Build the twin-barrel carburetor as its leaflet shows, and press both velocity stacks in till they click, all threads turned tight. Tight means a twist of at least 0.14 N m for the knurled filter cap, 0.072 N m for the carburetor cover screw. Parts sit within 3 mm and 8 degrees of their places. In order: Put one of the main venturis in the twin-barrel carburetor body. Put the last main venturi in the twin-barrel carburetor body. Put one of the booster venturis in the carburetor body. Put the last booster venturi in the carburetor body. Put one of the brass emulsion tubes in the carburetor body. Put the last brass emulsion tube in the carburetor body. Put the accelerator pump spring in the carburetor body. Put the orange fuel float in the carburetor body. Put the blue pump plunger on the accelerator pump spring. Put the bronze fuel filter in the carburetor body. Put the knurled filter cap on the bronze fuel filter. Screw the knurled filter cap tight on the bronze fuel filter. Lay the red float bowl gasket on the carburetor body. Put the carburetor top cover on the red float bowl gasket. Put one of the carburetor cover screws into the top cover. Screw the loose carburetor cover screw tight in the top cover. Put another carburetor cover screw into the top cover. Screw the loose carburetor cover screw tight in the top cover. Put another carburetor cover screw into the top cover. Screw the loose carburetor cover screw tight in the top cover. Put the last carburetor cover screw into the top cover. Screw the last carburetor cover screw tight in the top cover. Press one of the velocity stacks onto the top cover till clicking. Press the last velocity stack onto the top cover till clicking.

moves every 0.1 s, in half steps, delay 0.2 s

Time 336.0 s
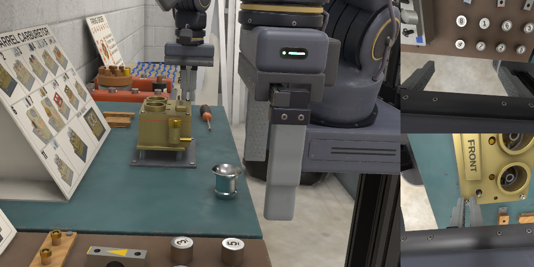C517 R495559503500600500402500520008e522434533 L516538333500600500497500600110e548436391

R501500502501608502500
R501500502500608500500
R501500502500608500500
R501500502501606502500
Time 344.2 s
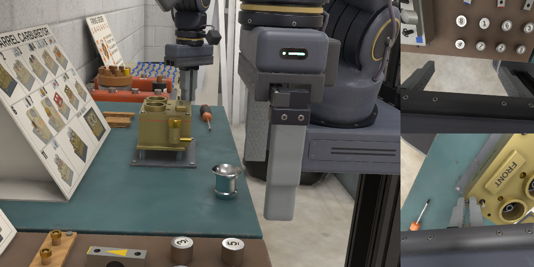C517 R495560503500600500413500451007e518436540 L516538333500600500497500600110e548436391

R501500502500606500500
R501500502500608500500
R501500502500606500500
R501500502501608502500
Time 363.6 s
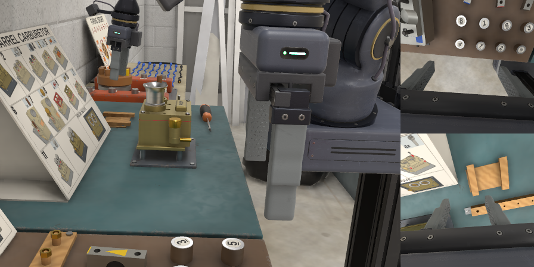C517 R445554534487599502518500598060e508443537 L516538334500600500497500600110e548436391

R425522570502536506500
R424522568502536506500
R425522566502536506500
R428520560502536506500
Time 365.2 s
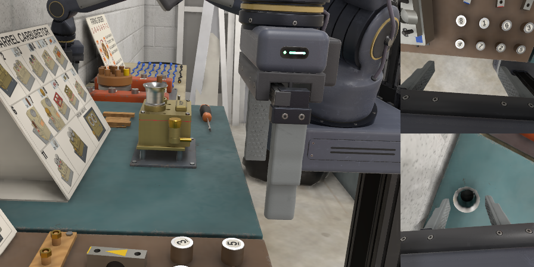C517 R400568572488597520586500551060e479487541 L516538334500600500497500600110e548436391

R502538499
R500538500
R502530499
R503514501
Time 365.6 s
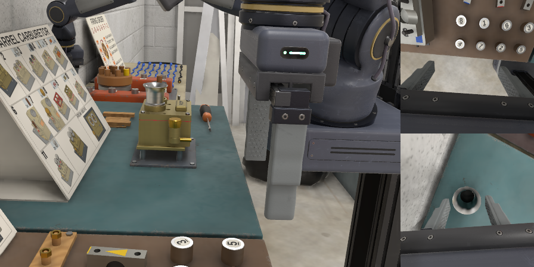C517 R400574571488597520585500552066e478491541 L516538334500600500497500600110e548436391

R503504501
hold
hold
hold
hold
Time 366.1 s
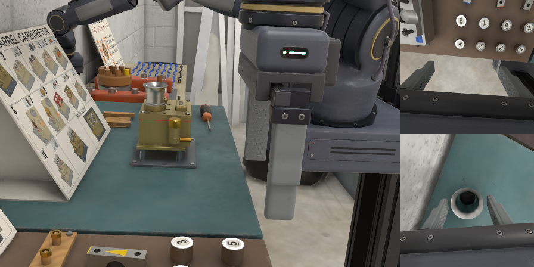C517 R400577571488597520585500552066e478492541 L516538334500600500497500600110e548436391

R503498501500500500460
R503498501500500500460
R503498501500500500460
hold
R503498501501500502460
R503500501501500502490
R507494497500500500490
R517484493500500500490
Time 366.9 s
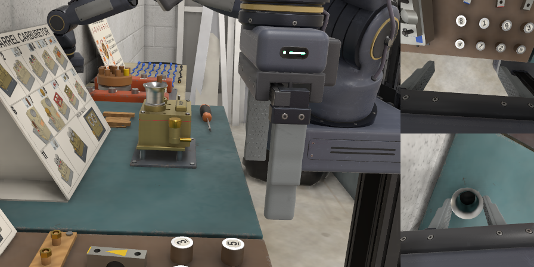C517 R400577571487597521585500552051e478491541 L516538334500600500497500600110e548436391

R533474486
R552472474
R565474464
R577472457
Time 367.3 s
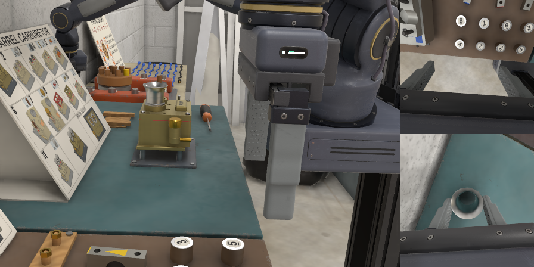C517 R405574569487597521585500552051e481479537 L516538334500600500497500600110e548436391

R583470450
R586468447
R584470446499502498500e547434457
R582470447e550442458
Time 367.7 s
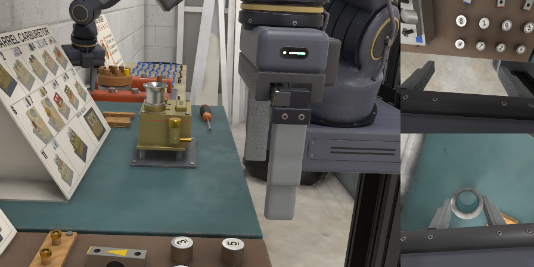C517 R422568558487597521585501552051e491460529 L516538334500600500497500600110e548436391

R580470443499500498500e552446459
R579470441
R577470440
R574470439
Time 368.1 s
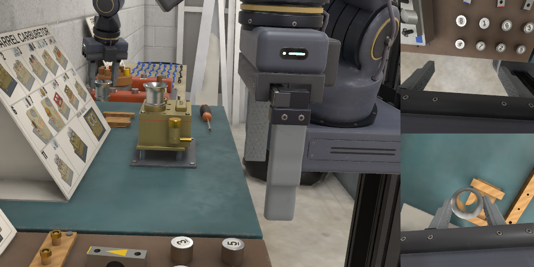C517 R439561545487597521585500552051e503448519 L516538334500600500497500600110e548436391

R573468435
R569468432
R566470429
R563470428
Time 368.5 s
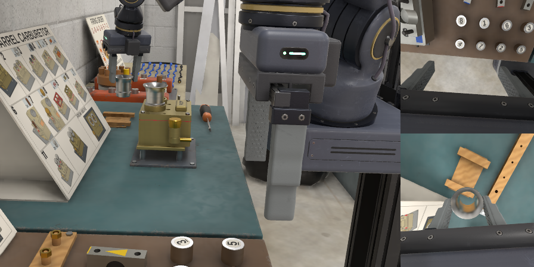C517 R456554531487597521585500552051e518439511 L516538334500600500497500600110e548436391

R561468427
R555470425
R549474425
R538478430
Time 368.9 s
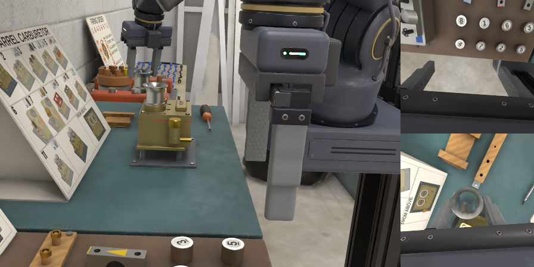C517 R469547514487597521585500552051e533434504 L516538333500600500497500600110e548436391

R530482436
R521490446
R513500458
R506512474
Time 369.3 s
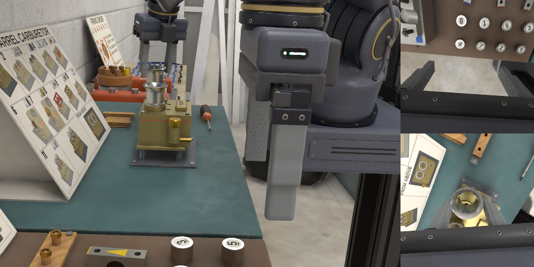C517 R477543499488597521585500552051e541433499 L516538333500600500497500600110e548436391

R502516488
hold
hold
hold
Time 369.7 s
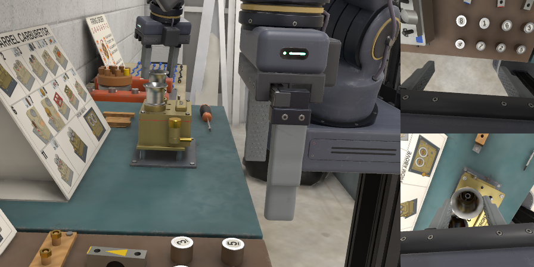C517 R478546494488597521585500552051e540435496 L516538333500600500497500600110e548436391

R503504501
R503508501
R503508501
R503506501
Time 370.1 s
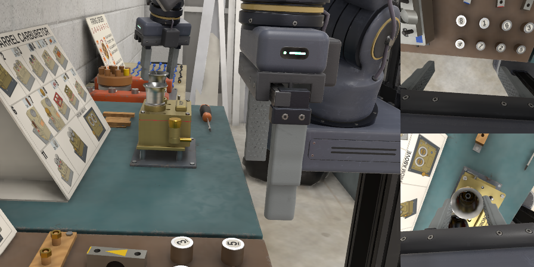C517 R478546494488597521585500552051e540435495 L516538334500600500497500600110e548436391

R503504501
R503502501
hold
R501500502
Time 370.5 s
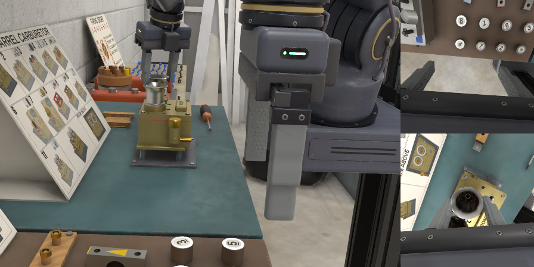C517 R478548494488597521585500552051e540436495 L516538333500600500497500600110e548436391

hold
hold
R503502503
R503508503
R501512502
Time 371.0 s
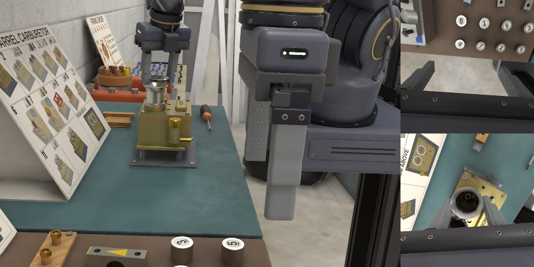C517 R478548494488597521585500552051e539436495 L516538334500600500497500600110e548436391

R501512502
R501516502
R502520504
R502524504
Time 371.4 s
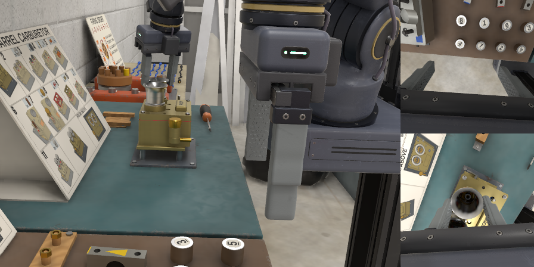C517 R478550494487597521585500552052e538437493 L516538334500600500497500600110e548436391

R503522503
hold
hold
hold
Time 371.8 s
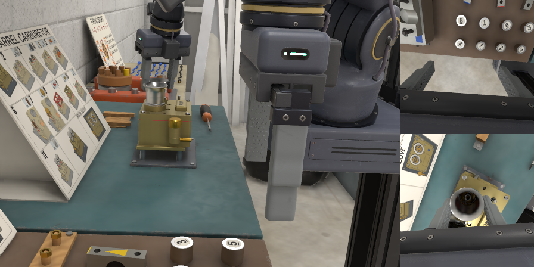C517 R478551494487597521585500552051e538437493 L516538334500600500497500600110e548436391

R502506504
R502500504
R502494504
R502492504
R502490504
hold
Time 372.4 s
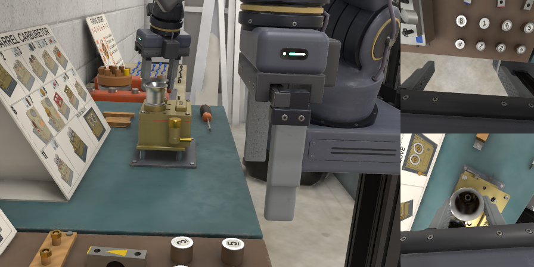C517 R478551494488597520585500552051e538437493 L516538333500600500497500600110e548436391

hold
R502490504500500500510
R502490504500500500509
hold
hold
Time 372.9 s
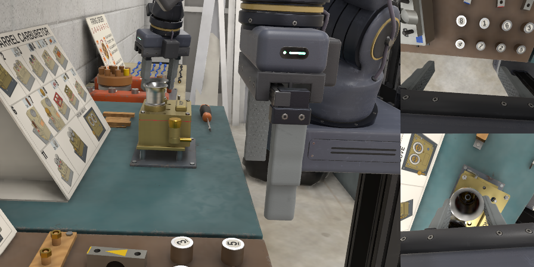C517 R478551494488597520585500552051e537437494 L516538333500600500497500600110e548436391

R503492501
hold
R501490502
R502470504
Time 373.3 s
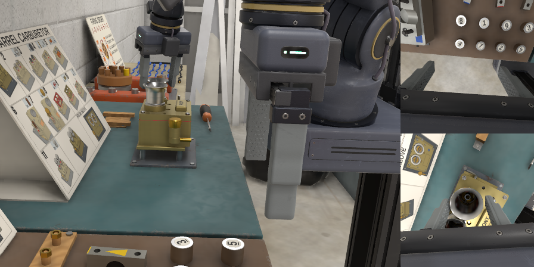C517 R478550494488597520585500552060e538437494 L516538334500600500497500600110e548436391

R509454511497500499500
R522450526491500495500
R533454547489500494500
R543462567489500494500
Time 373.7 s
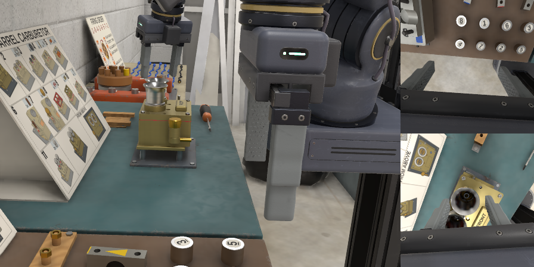C517 R480542496489598517585500552060e542432502 L516538333500600500497500600110e548436391

R550470574491500493500
R550478574491500493500
R547484571491500495500
R542488565493500494500
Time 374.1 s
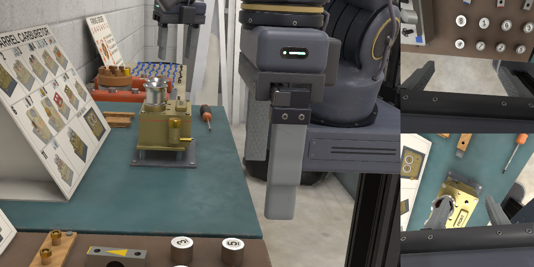C517 R490535511494599509585500552060e550425523 L516538334500600500497500600110e548436391

R539494557493500494500
R533498549493502494500
R527502539494500496500
R520506528494500496500
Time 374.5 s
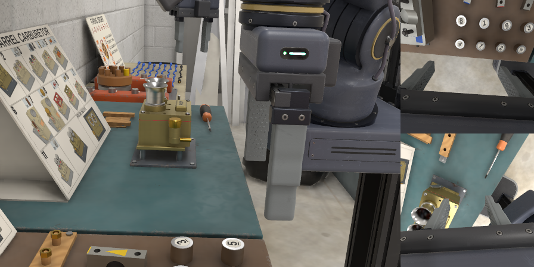C517 R498533524498600503586500552060e556425542 L516538334500600500497500600110e548436391

R514506518
hold
R503500503500500500500
R501498502
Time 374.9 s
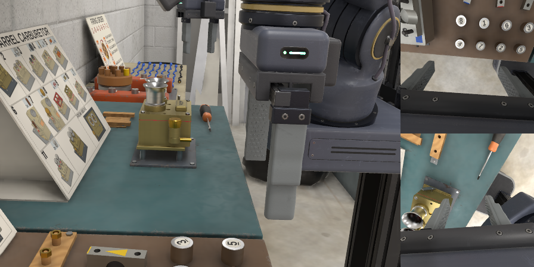C517 R501534528500600500586500552060e557426549 L516538334500600500497500600110e548436391

hold
hold
hold
hold
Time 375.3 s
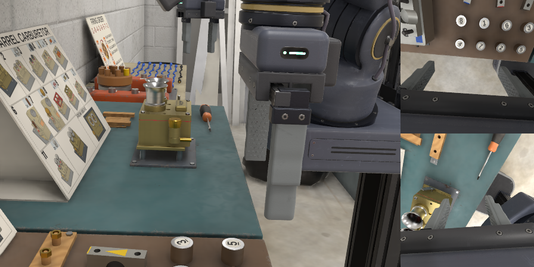C517 R501534528500600500585500552060e557426549 L516538334500600500497500600110e548436391

hold
hold
hold
hold
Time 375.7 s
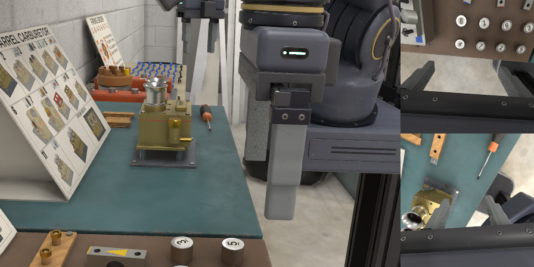C517 R501534528500600500585500552060e557426549 L516538334500600500497500600110e548436391

done
